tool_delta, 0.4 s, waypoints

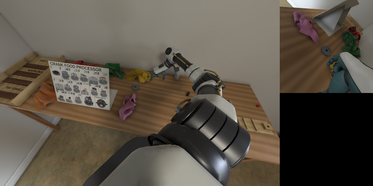R 137 601 590, 0 100 0, -100 0 -3, 53, tips 15 0 124, 15 93 125, 6 43 74, -10 40 66, -21 39 60. Base. Head -43 53. Camera 690, 0 80 60, 100 0 0

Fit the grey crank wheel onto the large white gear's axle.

R500500500500500500499t500500500i500500500m500500500r500500500l500500500 B554526535 E501500
